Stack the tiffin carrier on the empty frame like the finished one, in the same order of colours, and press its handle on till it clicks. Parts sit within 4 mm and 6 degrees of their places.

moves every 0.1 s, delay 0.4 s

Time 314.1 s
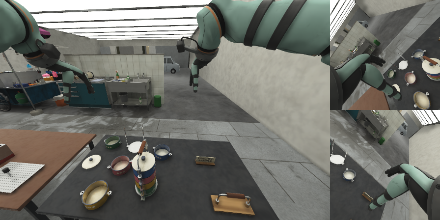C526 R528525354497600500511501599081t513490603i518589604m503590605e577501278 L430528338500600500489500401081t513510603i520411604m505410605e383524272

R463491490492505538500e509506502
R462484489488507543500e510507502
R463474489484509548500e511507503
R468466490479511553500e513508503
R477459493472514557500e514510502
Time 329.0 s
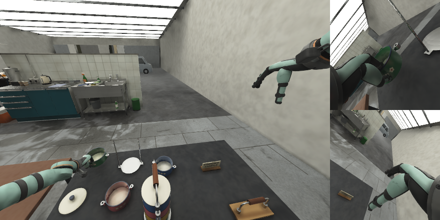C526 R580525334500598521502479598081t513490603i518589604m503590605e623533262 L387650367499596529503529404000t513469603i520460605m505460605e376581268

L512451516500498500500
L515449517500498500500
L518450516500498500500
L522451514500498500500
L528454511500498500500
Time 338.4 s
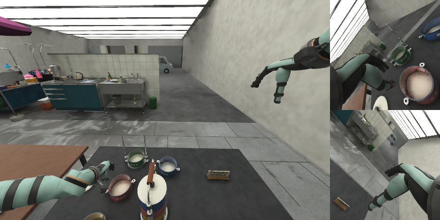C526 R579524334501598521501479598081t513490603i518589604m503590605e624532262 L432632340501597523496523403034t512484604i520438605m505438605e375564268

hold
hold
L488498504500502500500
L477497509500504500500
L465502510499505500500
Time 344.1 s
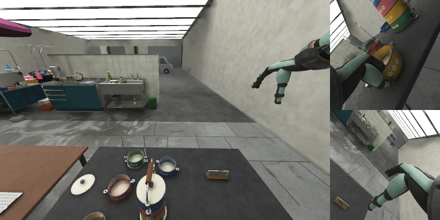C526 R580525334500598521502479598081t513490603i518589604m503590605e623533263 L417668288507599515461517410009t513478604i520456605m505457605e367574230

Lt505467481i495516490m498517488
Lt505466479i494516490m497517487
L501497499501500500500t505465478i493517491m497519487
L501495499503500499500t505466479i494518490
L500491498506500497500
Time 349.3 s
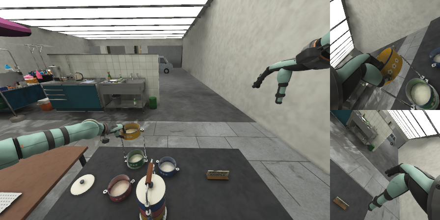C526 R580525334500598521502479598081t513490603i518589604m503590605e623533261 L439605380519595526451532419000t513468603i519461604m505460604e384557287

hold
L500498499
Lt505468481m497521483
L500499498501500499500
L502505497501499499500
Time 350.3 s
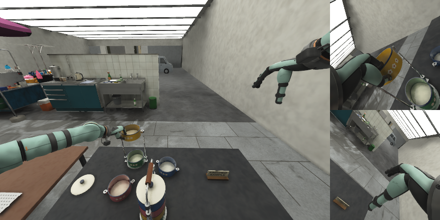C526 R580525334500598521502479598081t513490603i518589604m503590605e623533262 L440609382520594527452534419000t513469603i519461604m505460604e385559288

L501511499
L500512499
L500507498
L500502498
hold
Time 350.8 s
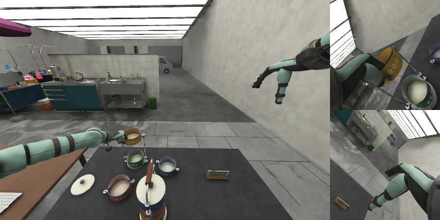C526 R580525334500598521502479598081t513490603i518589604m503590605e623533262 L440616381520594528453534419000t513469603i519461604m505460604e386562289

hold
hold
hold
hold
L500497498
hold
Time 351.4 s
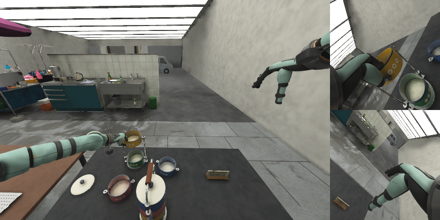C526 R580525334500598521502479598081t513490603i518589604m503590605e623533262 L440621381520594528453535419000t513469603i519461604m505460604e386564289

L499497498
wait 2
L500508498
L501520499
L501532499
L500539499500500499500
L500542499t504468482i494519488
L500541499
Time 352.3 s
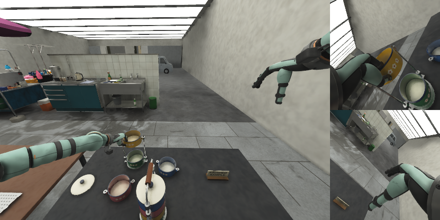C526 R580525334500598521502479598081t513490603i518589604m503590605e623533262 L440621381520594528453535419000t513469603i519461604m505460604e386565289

L500535498
L500527498
L500518499
L501511499t503475489i496515492m498516488
L501505498t501491497i499505497m499506496
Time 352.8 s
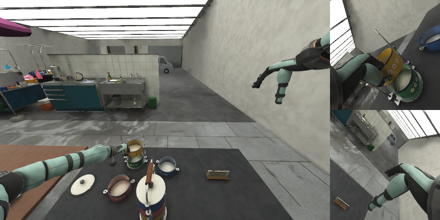C526 R580525334500598521502479598081t513490603i518589604m503590605e623533262 L440644381521594528453534419000t513469603i519461604m505460604e391581290

Lt500501500i500499500m500499500
Li500499500m500499500
Lt500501500i500499500m501499500
Lt500502499i500498499m500498499
Lt500505500i500493500m501493500
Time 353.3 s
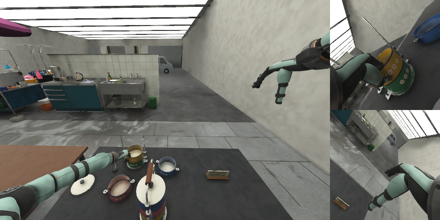C526 R580525334500598521502479598081t513490603i518589604m503590605e623533262 L440654381521594528453535419000t513470603i519461604m505460604e395592288

Lt500512500i501483500m501484500
Lt500514501i500480501m500482501
L500498499t500509501i500486501
Lt500502501
Lm500498500
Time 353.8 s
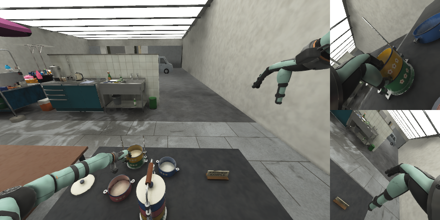C526 R580525334500598521502479598081t513490603i518589604m503590605e623533262 L440654381521594528453535419002t513472603i519458604m505457604e395592288

hold
hold
hold
L501487499
L501475498
L499466496500499500500
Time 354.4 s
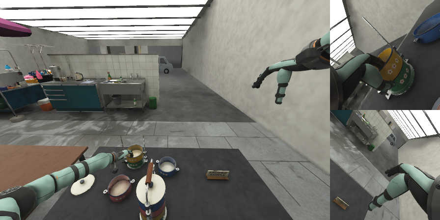C526 R580525334500598521502479598081t513490603i518589604m503590605e623533262 L440654381521594528453535419034t513484604i520437605m505438605e395592288

L498462490499498500500
L498467478498497500500
L498475468498496501500
L496482461498494502500
L497489454498493502500
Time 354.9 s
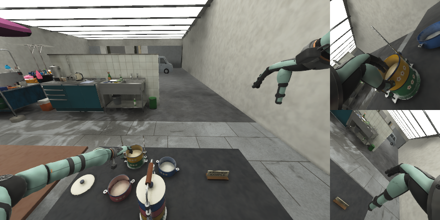C526 R580525334500598521502479598081t513490603i518589604m503590605e623533262 L440646381521594529454535419033t513484604i520437605m505438605e391581290

L498498451497492501500
L499506451496490501500
L499512452496489502500
L497516453496488503500
L496519455495488502500
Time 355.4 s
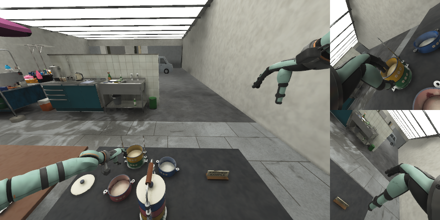C526 R580525334500598521502479598081t513490603i518589604m503590605e623533262 L438634361515595527462531413033t513484604i520437605m505438605e379579275

L496522459495488502500
L496521466495489502500
L497517475496491501500
L498512485497493501500
L499507493
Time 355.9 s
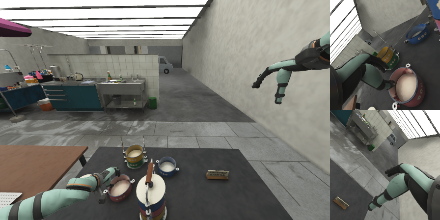C526 R580525334500598521502479598081t513490603i518589604m503590605e623533262 L436642336506597522480523405033t513484604i520437605m505438605e374587258

hold
hold
hold
hold
hold
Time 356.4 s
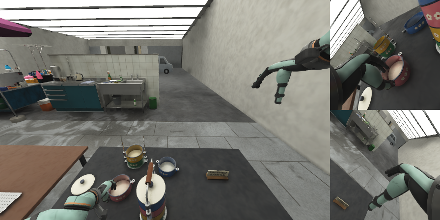C526 R580525334500598521502479598081t513490603i518589604m503590605e623533262 L435650327502598517492517402033t513484604i520437605m505438605e375594251

L500499500
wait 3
L501507505e503504505
L501516510e507510508
L500520511
L500522509
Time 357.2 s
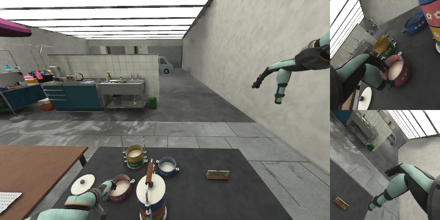C526 R580525334500598521502479598081t513490603i518589604m503590605e623533262 L435650327502599517492517402033t513484604i520437605m505438605e375595251

L500523505
L500523501
L500519499
L500514499
L500507499
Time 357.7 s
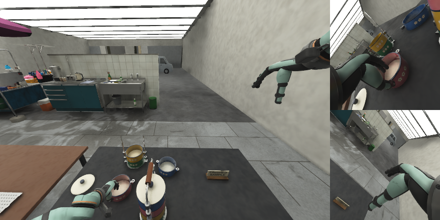C526 R580525334500598521502479598081t513490603i518589604m503590605e623533262 L435659332502599517492517402033t513484604i520437605m505438605e378600253

hold
hold
Lt500497500i500503500m500502500
Lt500495500i500505500m500505500
Lt500495500
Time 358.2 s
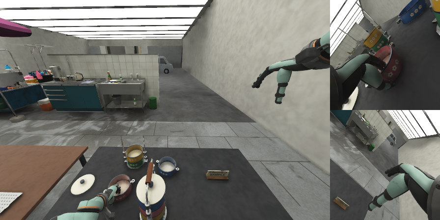C526 R580525334500598521502479598081t513490603i518589604m503590605e623533262 L435668332502599517492517402033t513484604i520437605m505438605e382605252

Lt500495500i500505500m500505500
Lt500496500i500505500m500505500
Lt500496500i500505500m500505500
Lt500496500i500505500m500505500
Lt500501500i500505500m500505500
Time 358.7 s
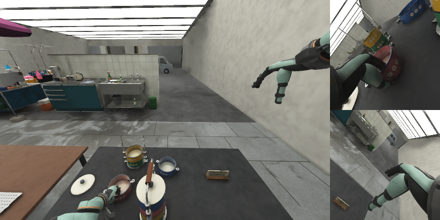C526 R580525334500598521502479598081t513490603i518589604m503590605e623533262 L435668332502599517492517402024t513479604i520442605m505442605e382605252

Li500505500m500505500
Li500505500m500505500
Li500505500m500505500
Li500506500m500505500
Lt500498500i500503500m500501500
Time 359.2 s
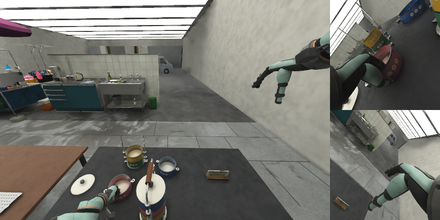C526 R580525334500598521502479598081t513490603i518589604m503590605e623533262 L435668332502599517492517402013t513476605i520450605m505450605e382605252

Lt501486496i499506497m500505497
Lt500497500i500502500m500502500
Lt500498500i500501500m500501500
Lt501484494i498509496m499507496
Lt504467483i495518491m498516490
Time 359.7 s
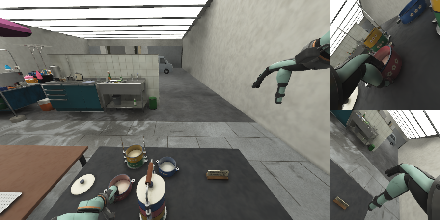C526 R580525334500598521502479598081t513490603i518589604m503590605e623533262 L435668332502599517492517402008t513477605i520456606m505456605e382605252

L500498499501500500500t506461476i493519489m498518488
L500495499504500500500i494517490
L500491498506500500500t507462476i493518489m498518488
L500484498508500500500e497499491
L500477498508499499500m497519486e495496492
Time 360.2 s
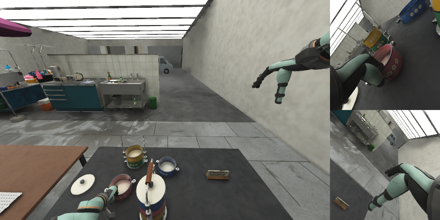C526 R580525334500598521502479598081t513490603i518589604m503590605e623533262 L435668332502598517492517402000t512470603i519462604m505460604e382605252

L500470498505500499500
L500467499502500500500
L500471500
L500479500
L500487499
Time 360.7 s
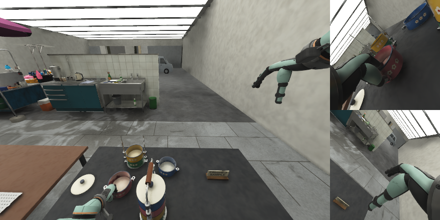C526 R580525334500598521502479598081t513490603i518589604m503590605e623533262 L435661332502596528493528404000t513469603i520461604m505459605e381605248

L500493499
hold
hold
L501490504501502500500
L502481510501503500500
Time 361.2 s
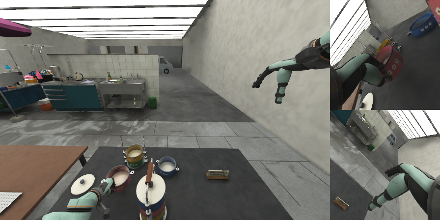C526 R580525334500598521502479598081t513490603i518589604m503590605e623533262 L435649332502596529493529404000t513469603i520461604m505459605e377599249

L502471517500504500500
L503464522499506500500e493471526
L504458524500507500500e494466528
L504455524500507500500e496468524
L504454523500507500500e499469523
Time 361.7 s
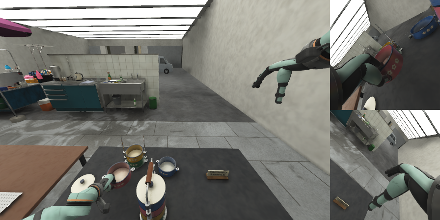C526 R580525334500598521502479598081t513490603i518589604m503590605e623533262 L435644336503596529490529405000t512469603i520461604m505459605e376597251

L504454523500506500500
L505455524500506500500
L506457527500506500500
L505462533500506500500
L504471538500506500500
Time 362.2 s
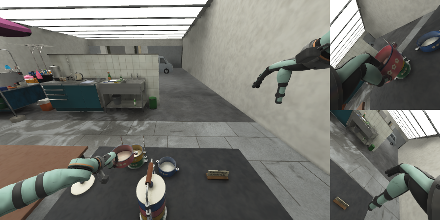C526 R580525334500598521502479598081t513490603i518589604m503590605e623533262 L437624348506596527479528406000t513469603i520461604m505459605e374580265

L503484540500505500500
L502496539500504500500t508463476i493518489m497520485
L500504532501503500500
L499509522501503500500
L499507511
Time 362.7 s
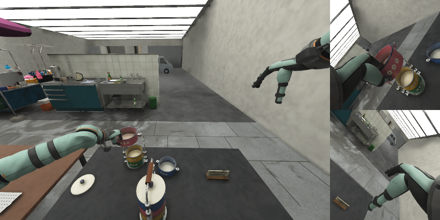C526 R580525334500598521502479598081t513490603i518589604m503590605e623533262 L440603367508597525467526409000t513469603i520461604m506459605e379570278

L499504503
L500501500
L500500499
hold
hold
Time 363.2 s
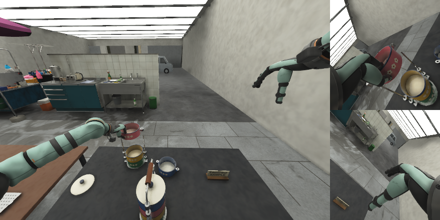C526 R580525334500598521502479598081t513490603i518589604m503590605e623532261 L440606381510597524462526411000t513469603i520461605m505460604e386573287

hold
hold
hold
hold
hold
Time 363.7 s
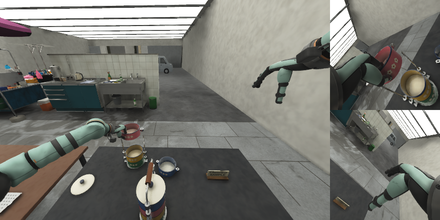C526 R580525334500598521502479598081t513490603i518589604m503590605e623532262 L440607381510597524462526411000t513469603i520461605m505460604e387574288

L500498498
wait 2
L500503499500503500500
L500508499500506500500
L500511499501506500500
L500513499501504500500
L500513499500502500500
L501512498500501500500
L500512498
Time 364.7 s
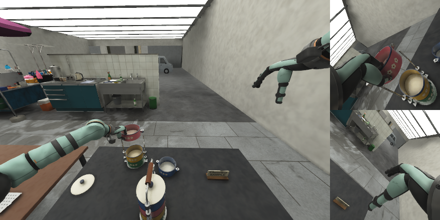C526 R580525334500598521502479598081t513490603i518589604m503590605e623532262 L440609381511597523458526413000t514469603i520461605m505460604e387575288

L500513499
L500509499
L500503498t506464477m497520484
L500500498
hold
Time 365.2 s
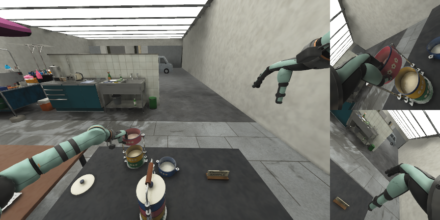C526 R580525334500598521502479598081t513490603i518589604m503590605e623532262 L440617381511597523455526415000t514469603i520461605m505460604e388579287

hold
hold
L500507499
L500518499
L500528499
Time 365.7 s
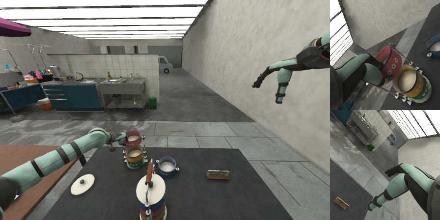C526 R580525334500598521502479598081t513490603i518589604m503590605e623532262 L440621381511597523455526415000t513469603i520461605m505460604e388581287

L500534499
L500532498501500499500
L500524499
L500516499501500500500
L500509498t504470485i495514493m498516489
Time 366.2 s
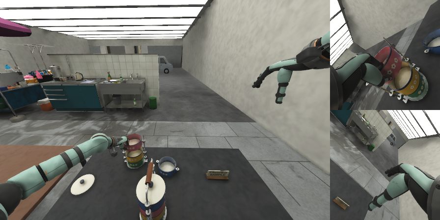C526 R580525334500598521502479598081t513490603i518589604m503590605e623532262 L440631381511597523455526415000t513469603i520461605m505460604e390585287

L501504498t501489497i498505498m499506497
Lt500501500i499500500m500499500
Li500499500
Lt500501499i500498499m500498499
Lt500501499i500498499m500498499
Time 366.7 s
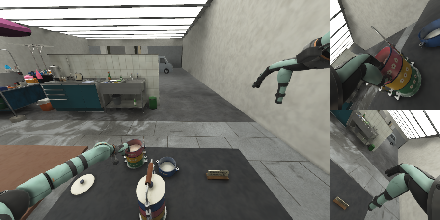C526 R580525334500598521502479598081t513490603i518589604m503590605e623532262 L440642381512596524455527415000t513469603i520460605m505460604e393591286

Lt500505500i501492500m500493500
Lt500511501i501484501m500486501
Lt500515501i500481501m500482501
Lt500510501
Lt500503500
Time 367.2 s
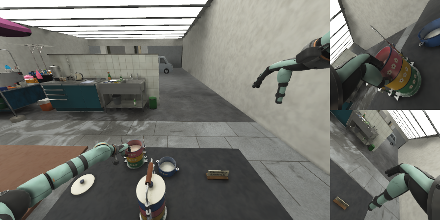C526 R580525334500598521502479598081t513490603i518589604m503590605e623533262 L440642381512596524455527415003t513472603i519458604m505457604e393592286

Li500498500
hold
hold
hold
L500488499
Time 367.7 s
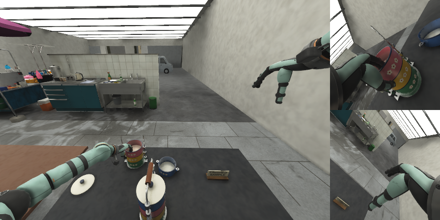C526 R580525334500598521502479598081t513490603i518589604m503590605e623532262 L440642381512596524455527415034t513484604i520438605m505437605e393592286

L501476498500501500500
L504469495500503500500
L510466491499505500500
L522471484498509501500
L534480479498513501500
L541491481498515501500
L545502487498515501500
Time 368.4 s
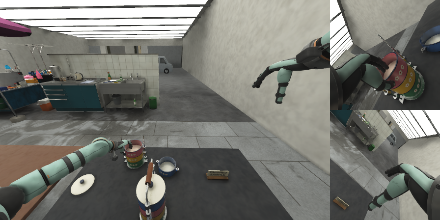C526 R580525334500598521502479598081t513490603i518589604m503590605e623532262 L441634380512596524453527416034t513484604i520438605m505437605e391588286

L543514496498515501500
L539524503498514502500
L537530504499514502500
L535530501499514501500
L533528496499512501500
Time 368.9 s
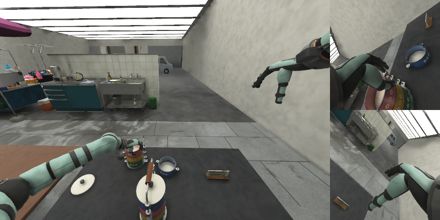C526 R580525334500598521502479598081t513490603i518589604m503590605e623533262 L462628372515597516432522430034t513484604i520438605m505437605e393585290

L531524491499510501500
L524518490500508501500
L517512492500506501500
L509506495
L502502497500501500500
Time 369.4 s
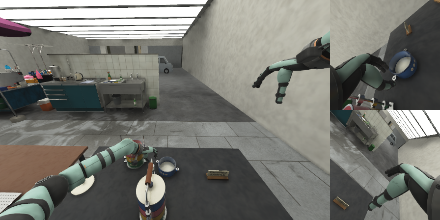C526 R580525334500598521502479598081t513490603i518589604m503590605e622532261 L481644372516598509416518449034t513484604i520438605m505437605e411594298

hold
hold
hold
hold
hold
